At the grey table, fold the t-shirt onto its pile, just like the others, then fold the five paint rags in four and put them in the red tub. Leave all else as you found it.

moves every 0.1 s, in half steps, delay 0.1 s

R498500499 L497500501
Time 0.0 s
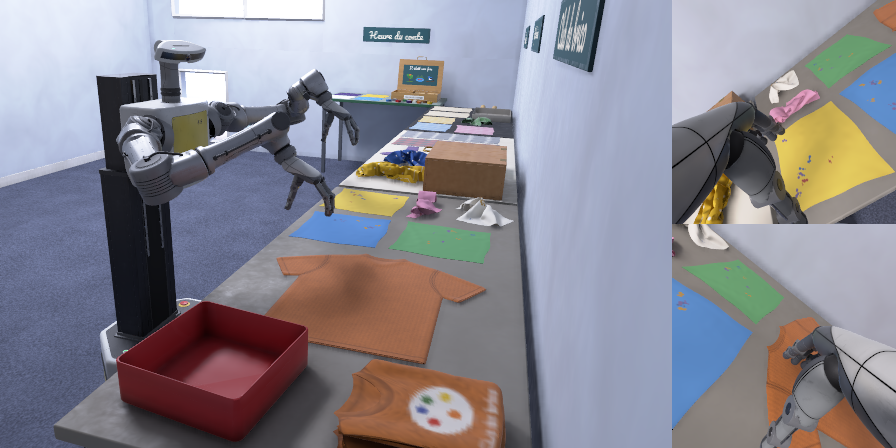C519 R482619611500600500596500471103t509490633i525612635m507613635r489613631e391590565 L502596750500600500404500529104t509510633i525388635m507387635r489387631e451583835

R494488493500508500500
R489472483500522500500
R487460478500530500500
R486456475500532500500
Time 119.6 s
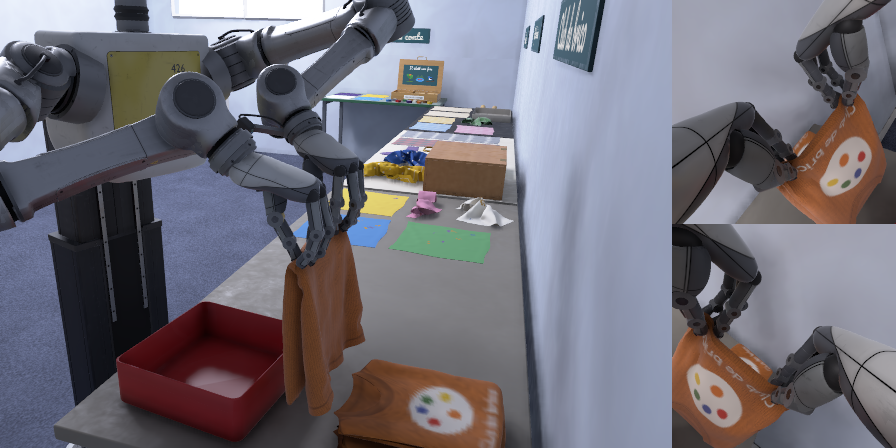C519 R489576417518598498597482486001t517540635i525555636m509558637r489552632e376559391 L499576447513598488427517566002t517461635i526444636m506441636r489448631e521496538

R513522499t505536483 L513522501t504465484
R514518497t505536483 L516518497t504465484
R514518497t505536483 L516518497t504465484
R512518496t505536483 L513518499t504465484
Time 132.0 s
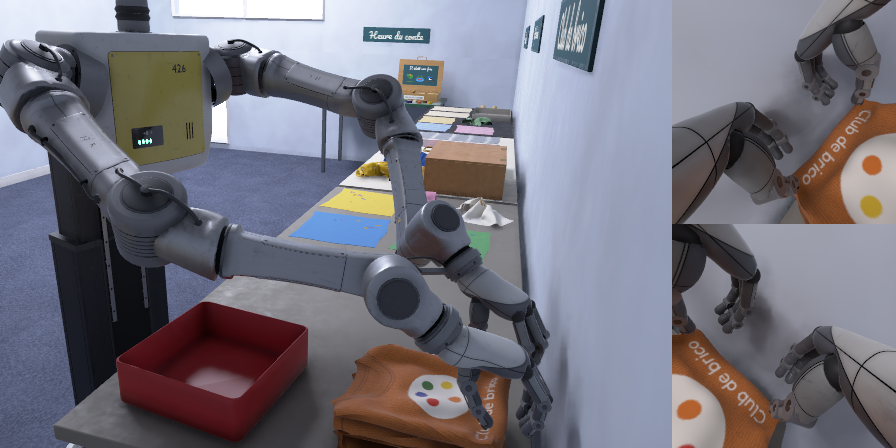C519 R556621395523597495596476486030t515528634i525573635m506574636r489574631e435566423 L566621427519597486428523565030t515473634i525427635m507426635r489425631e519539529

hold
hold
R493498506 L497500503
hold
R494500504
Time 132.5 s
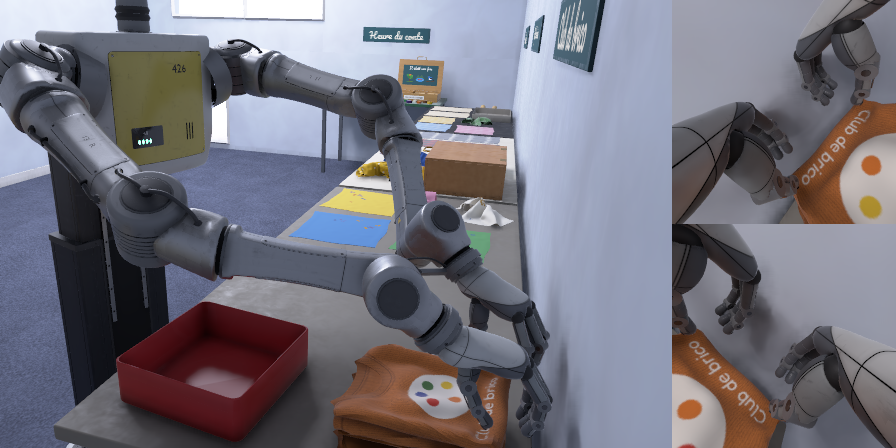C519 R556621395523597495596476486030t515528634i525573635m506574636r489574631e435566423 L566621426519597487428523565030t515473634i525427635m507426635r489425631e519539529

hold
hold
R485486507501500503500 L486488508499500502500
R475474510502500505500 L477474510500500504500
R469468509502500505500e478488468 L472466511502500505500
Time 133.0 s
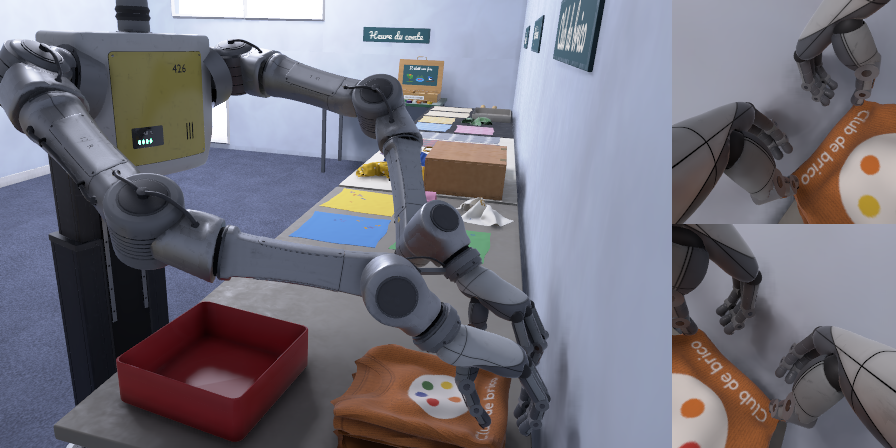C519 R555620396523597495596477486030t515528634i525573635m506574636r489574631e433566422 L565620427519597486428523565030t515473634i525427635m507426635r489425631e520538529

R470468512502498505500 L470468510502500507500
R470468510502498505500 L470470510503500508500
R472472513502500507500 L474472512504500506500
R463478514503500508500 L465478514503502508500e504462501
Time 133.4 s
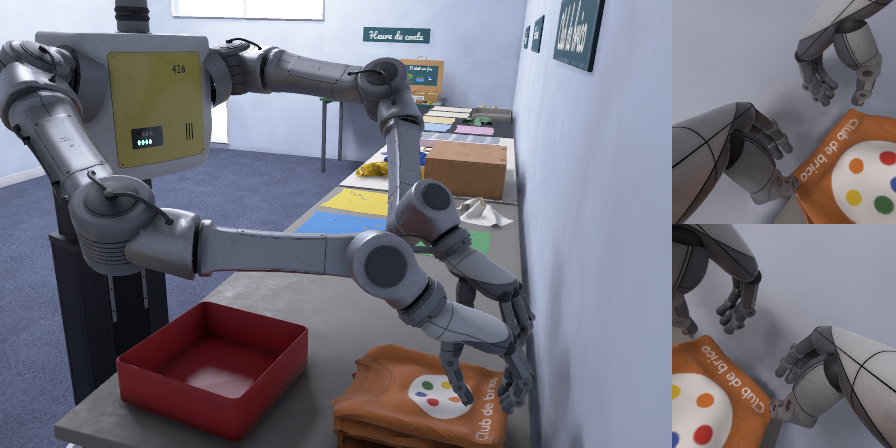C519 R548612398519598497597481486030t515528634i525573635m506574636r489574631e425565413 L559612429514598488427519566030t515473634i525427635m507426635r489425631e523528532

R455482517503500508500 L457484518502500507500
R451486518503500508500 L451486518502500507500
R451488518503500508500 L451486518503500508500
R451486516503500508500 L452486518503500508500
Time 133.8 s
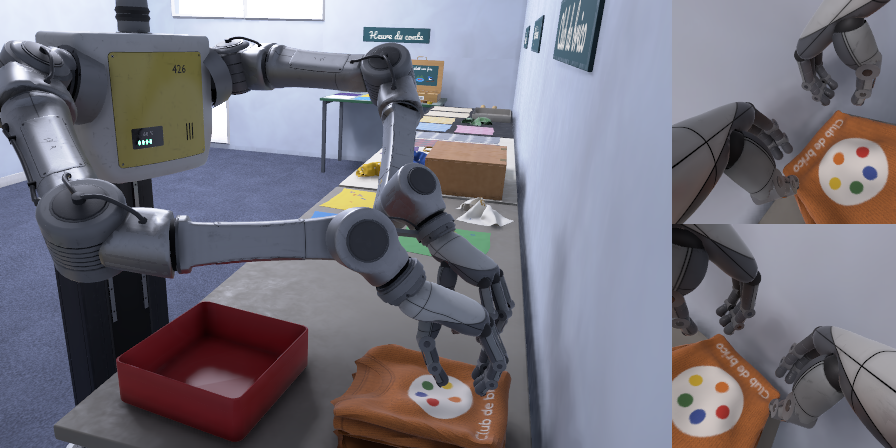C519 R539608401514599499598486486030t515528634i525573635m506574636r489574631e417565407 L549608432509599489426514566030t515473634i525427635m507426635r489425631e524522535

R451488518503498510500 L451488518503500508500e499472502
R451488518503498510500 L452488518503500508500e498470499
R451486518503500508500 L452486518503500508500
R451488518503500508500 L451488518503500508500
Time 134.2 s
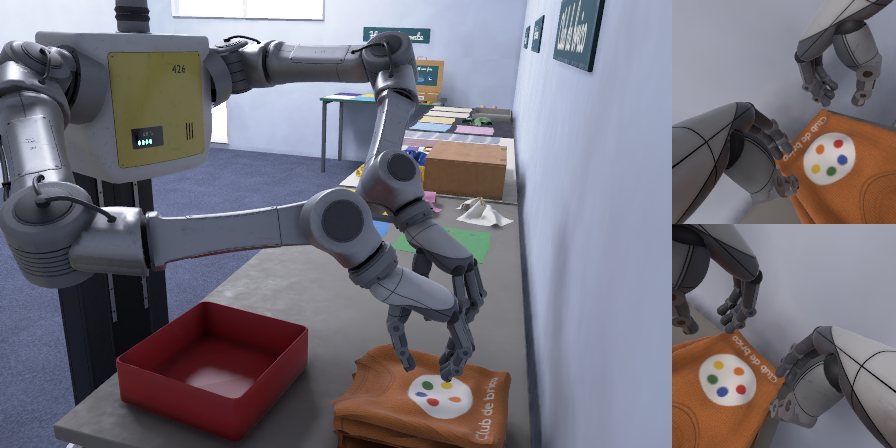C519 R528605405508600500599492486030t515528634i525573635m506574636r489574631e409565403 L539605436504600491425509566030t515473634i525427635m507426635r489425631e525516537

R455490517503500508500 L455488517503500508500
R472494511 L472492511
hold
hold
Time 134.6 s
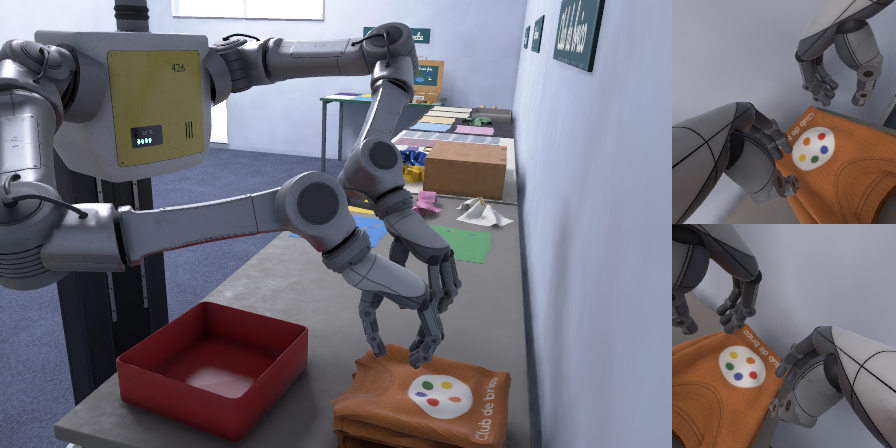C519 R521603407505600502599495486030t515528634i525573635m506574636r489574631e405564401 L531603438500600492425505566030t515473634i525427635m507426635r489425631e525514538

R500500500499500502500
hold
R497500503
hold
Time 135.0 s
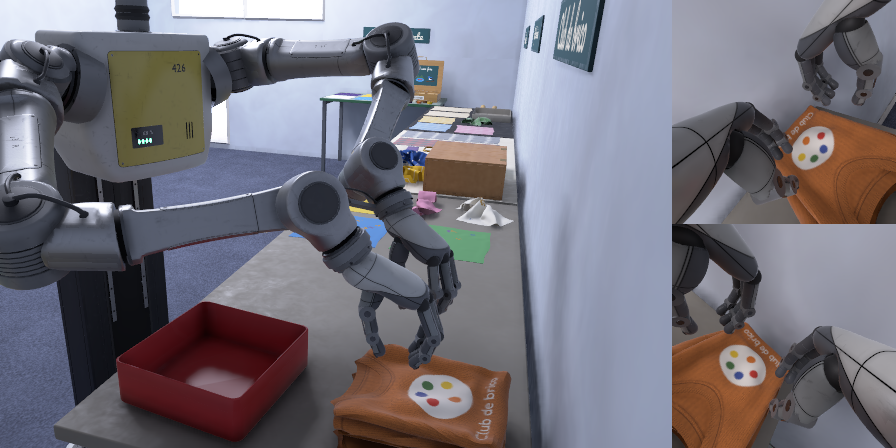C519 R521603407504600502599496486030t515528634i525573635m506574636r489574631e406564401 L531603438500600493425505566030t515473634i525427635m507426635r489425631e525514538

hold
R502502501
hold
hold
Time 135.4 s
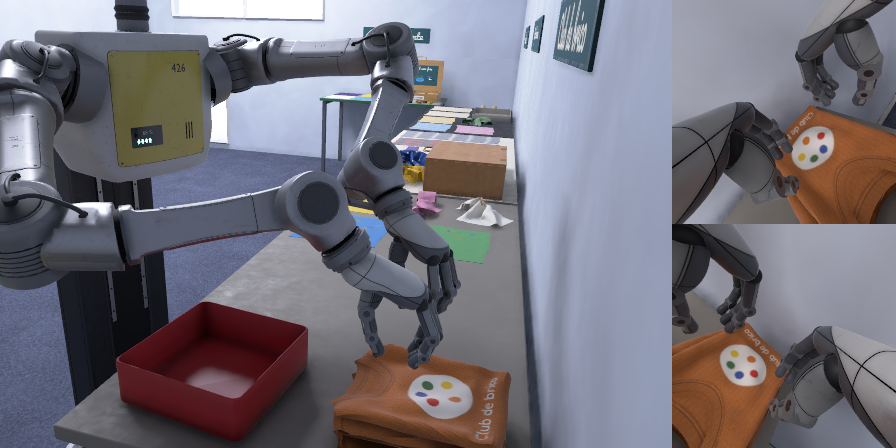C519 R521604407504600502599496486030t515528634i525573635m506574636r489574631e406564401 L531603438500600493425505566030t515473634i525427635m507426635r489425631e525514538

hold
R494500504 L498508512494512498500i500501500m500501500r500502500
R488500504500498500500 L498516523489524496500t501496500i500504500m500505500r500505500
R488498504499498502500 L499520532487528495500r500505500
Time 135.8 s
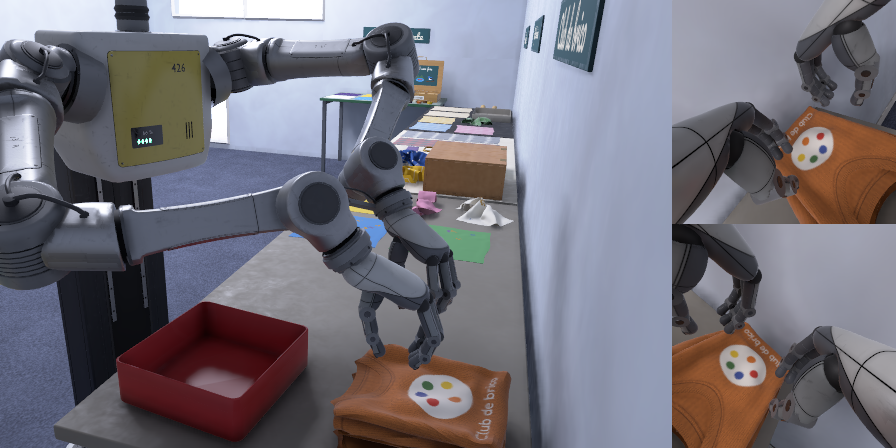C519 R521603407504600502599496486030t515528634i525573635m506574636r489574631e406564401 L531604438500600491427506569030t515473634i525427635m507426635r489426631e526515540

R487498506 L501520532487528495500i500503500e521534557
R487498506e496492494 L499522530487530495500t500501500i499500500m499500500e518536554
R486500503499498502500 L500522528488530493500t500493498i499504499m500502499
R486498503 L500518528488528493500t500501500i500501500m500501500
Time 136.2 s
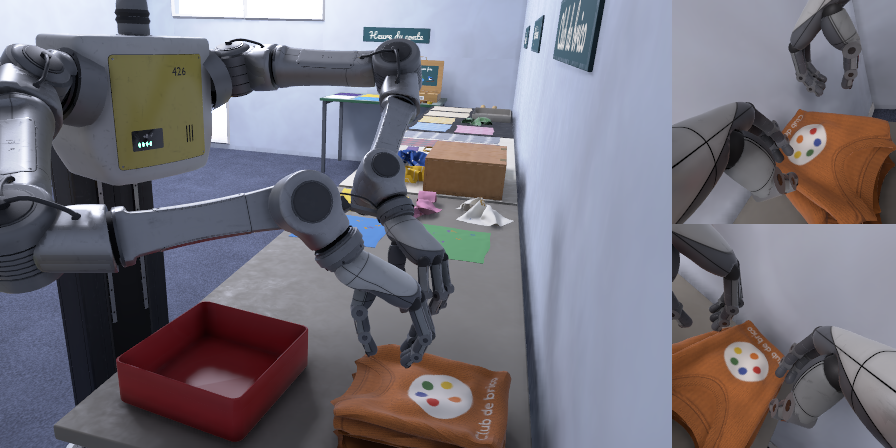C519 R518603408503600502599497486030t515528634i525573635m506574636r489574631e403564399 L531608444502598482444516581022t515469634i525431635m506431635r489431631e530522552

R483502504 L499522530487528495500t500501500i501500500m501500500
R486498503 L499520530487530495500t500492499i500504499m500502500
R486498503499498502500 L499522530487530495500t502481494i499510497m500505498
R485500505 L500522528487528495500t502478493i498512496m499507498
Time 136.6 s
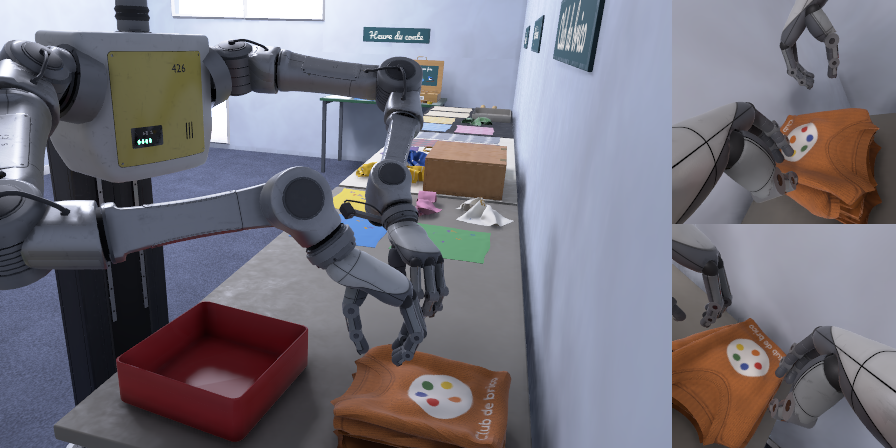C519 R515603408503600501599498487030t515528634i525573635m506574636r489574631e401563398 L531611449502596473463526589018t516466633i525433635m507432635r489431631e532533564

R486500503 L500520528486528497500t498508503i500495502m500498501
R486500503499500502500 L502520529485530494500i501491503m500495502
R486498503 L502522529485530494500
R486500503499498502500 L502522529487528495500t499505501
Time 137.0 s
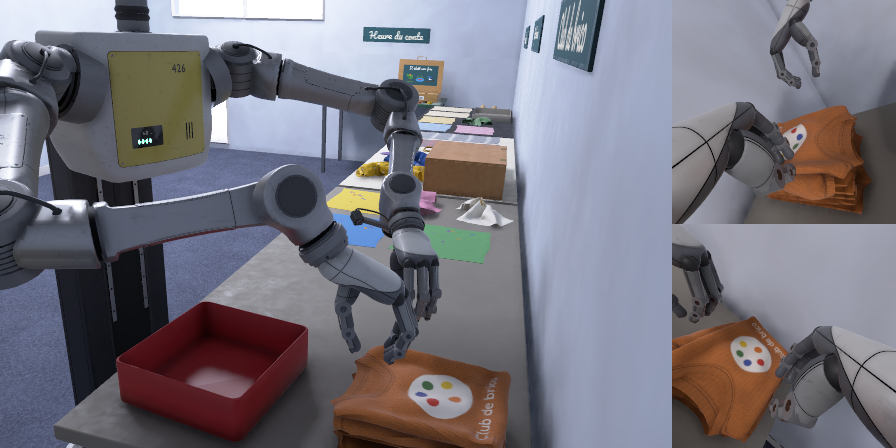C519 R512602408501600500599499488030t515528634i525573635m506574636r489574631e399563397 L531615454500593464484535592012t517462633i524434635m506433635r489431631e531546577

R486500503 L500522528487528495500
R484500503 L501520526487528495500
R484498503499498502500 L501522526487526495500
R483498504 L499526521493516497500
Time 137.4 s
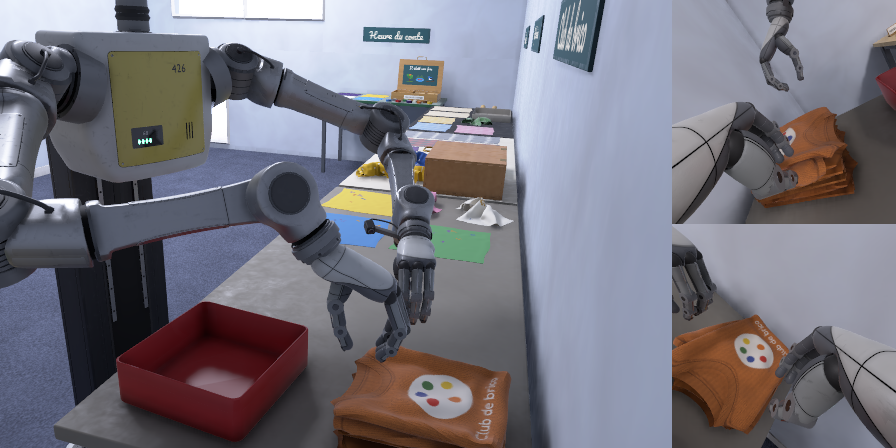C519 R509602409501600500599499489030t515528634i525573635m506574636r489574631e396562396 L532620460495589455508545589019t516467634i525432635m506432635r489431631e526563587

R483498506500500500500 L497532514
R483498506 L495534509
R481498506 L493536508
R480498507 L493536508
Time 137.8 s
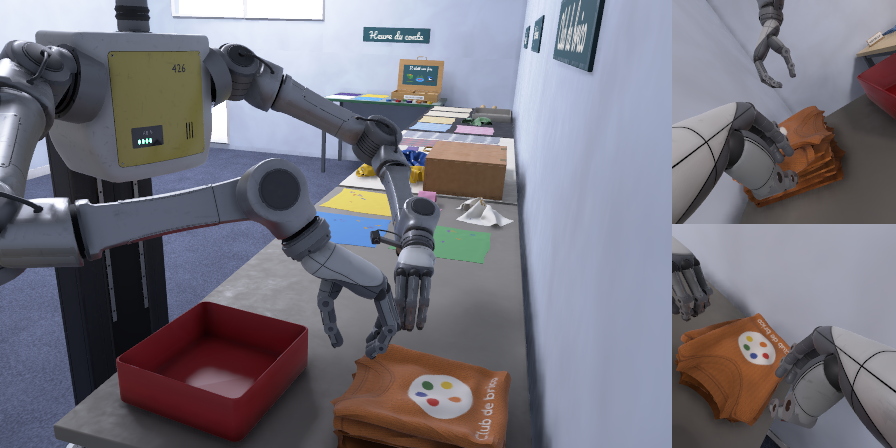C519 R506602409500600500599500489030t515528634i525573635m506574636r489574631e394562396 L531625463493588454512547588019t516467634i525432635m506432635r489431631e524568588

R483498506 L495534509
R483498506 L496534509
R483498506 L495532509
L493520502
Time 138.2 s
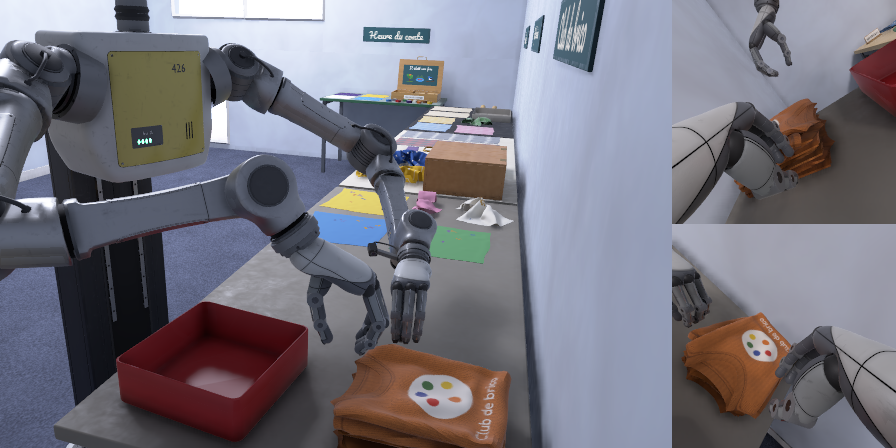C519 R502601411500600500599500490030t515528634i525573635m506574636r489574631e390563395 L530634465493588454512547588019t516467634i525432635m506432635r489431631e520575589

R495500502 L494506493
L495502490
L495500490
L493500489
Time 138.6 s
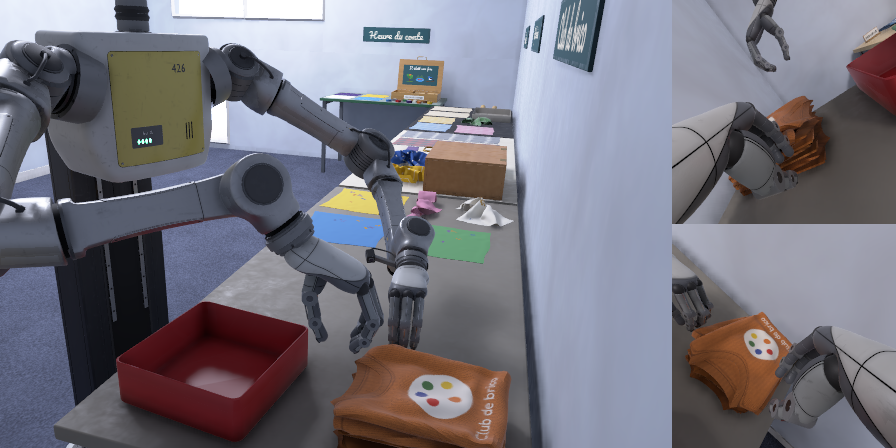C519 R501601411500600500599500490030t515528634i525573635m506574636r489574631e390563395 L529635463493589454512547588019t516467634i525432635m506432635r489431631e520576587

L493500489
L493500489
L495500490
L495502490
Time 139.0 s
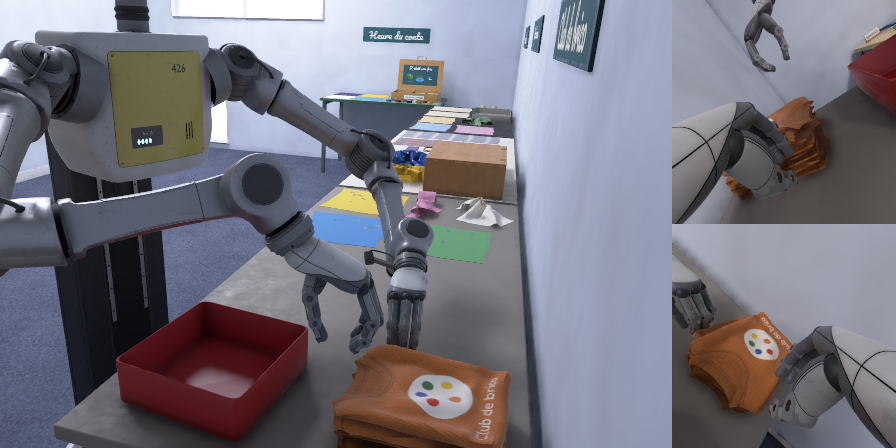C519 R501601411500600500599500490030t515528634i525573635m506574636r489574631e390563395 L528635460493588454512547588019t516467634i525432635m506432635r489431631e520576585

L495502490
L493502489
L493500489
L495500490
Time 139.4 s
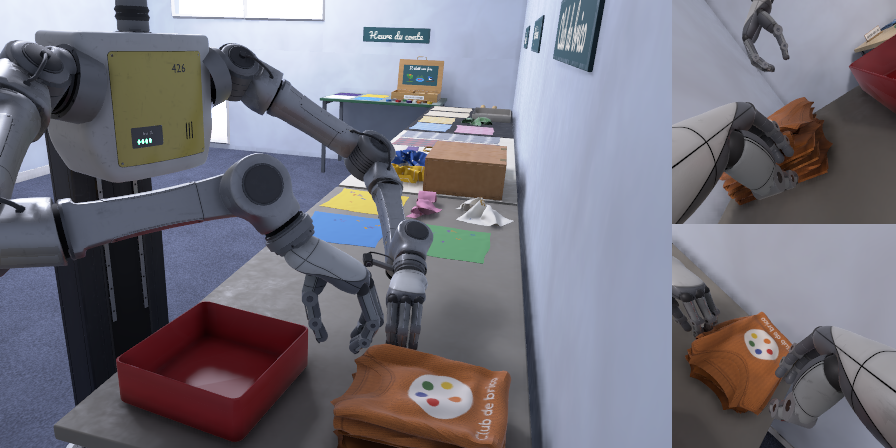C519 R501601411500600500599500490030t515528634i525573635m506574636r489574631e390563395 L528635458493588454512547588019t516467634i525432635m506432635r489431631e520576583

L497500492
L499500504
L503498516
L506496524
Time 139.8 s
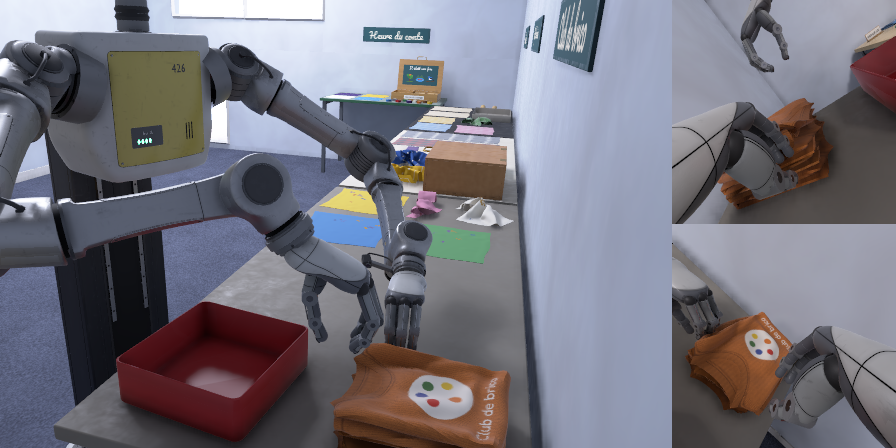C519 R501601411500600500599500490030t515528634i525573635m506574636r489574631e390563395 L527635457493589454512547588019t516467634i525432635m506432635r489431631e520576583

L507496526
L506496524
L507494522
L503480516
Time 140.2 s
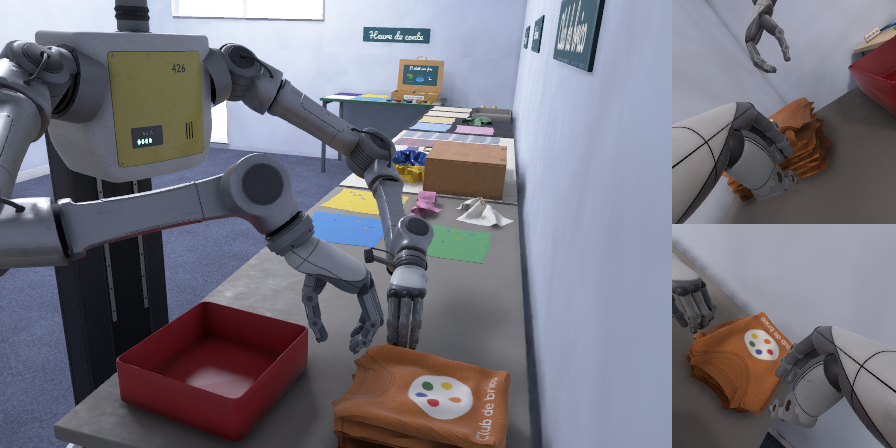C519 R501601411500600500599500490030t515528634i525573635m506574636r489574631e390563395 L529634462493588454512547588019t516467634i525432635m506432635r489431631e520574587

L499464508
L498456506
L496456505
L499456504
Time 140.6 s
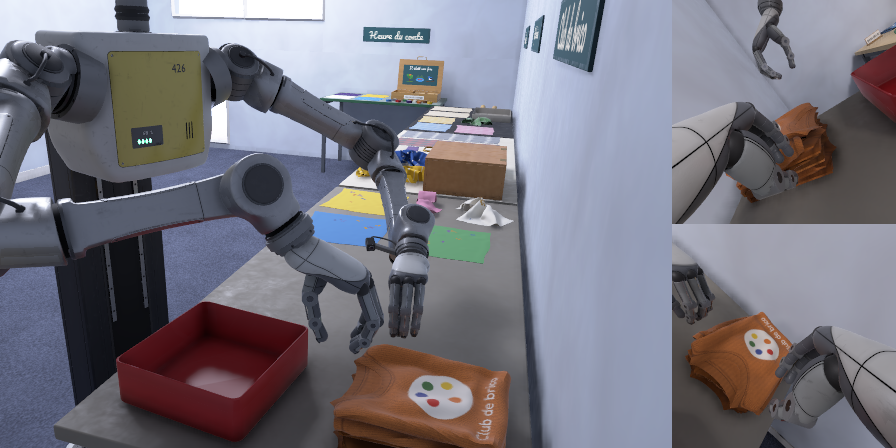C519 R501601411500600500599500490030t515528634i525573635m506574636r489574631e390563395 L529626464494589454512547588019t516467634i525432635m506432635r489431631e524567590

L498458506
L496456505
L497458503
L497474501
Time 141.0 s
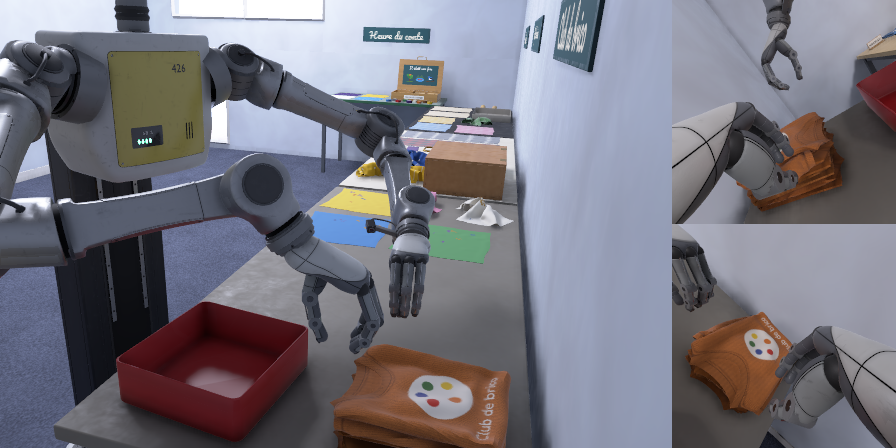C519 R501601411500600500599500490030t515528634i525573635m506574636r489574631e390563395 L529617465494588454512547588019t516467634i525432635m506432635r489431631e527560592

hold
hold
hold
hold
hold
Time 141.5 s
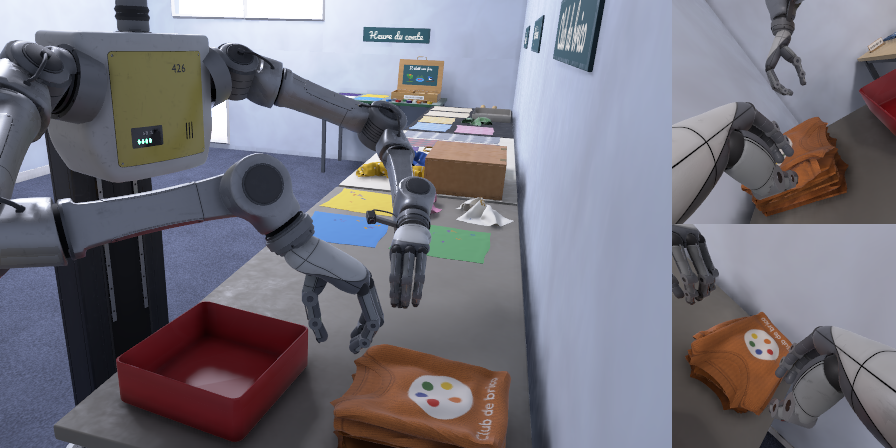C519 R501601411500600500599500490030t515528634i525573635m506574636r489574631e390563395 L529614465493588454512547588019t516467634i525432635m506432635r489431631e527558592

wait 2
B499501500
B497505502
R497500501 B493512504
B490518505
B486524507
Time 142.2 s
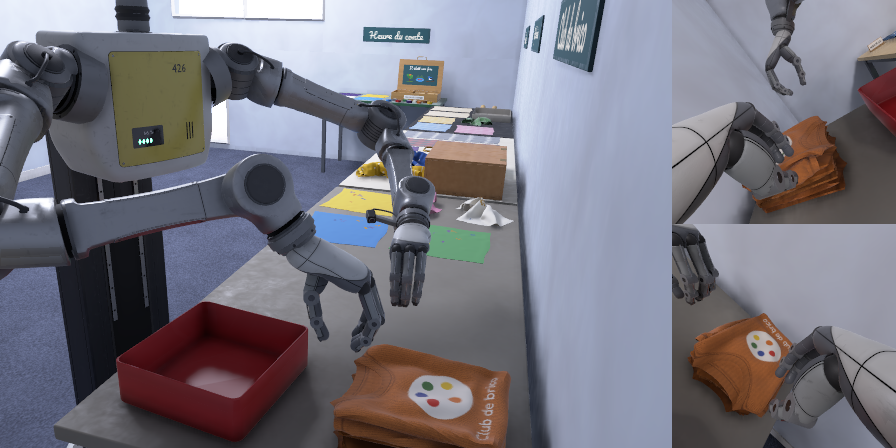C519 R502601415500600500600500490030t515528634i525573635m506574636r489574631e391562400 L530615469494589454511546588019t516467634i525432635m506432635r489431631e527558599

B483529510
B479535511
B476540512
B473544514
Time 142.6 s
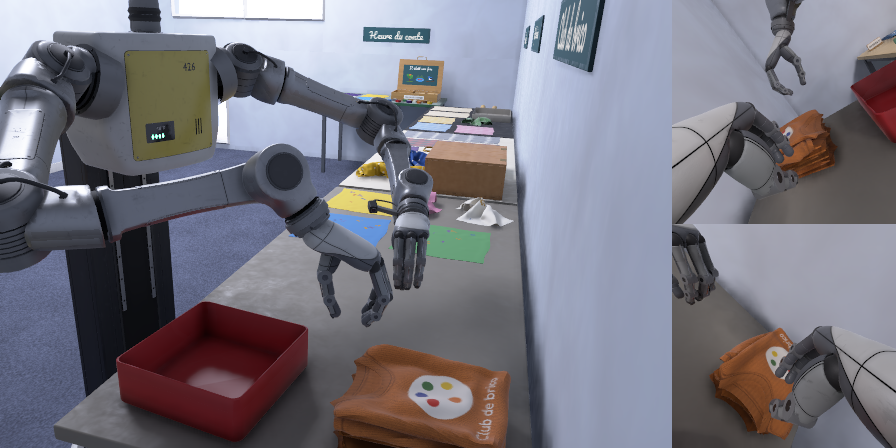C519 R507601434500600500600500493030t515528634i525573635m506574636r489574631e397562417 L533615489495589454509546588019t516467634i525432635m506432635r489431631e526558620

B471548516
B469552517
B467556518
B465558519
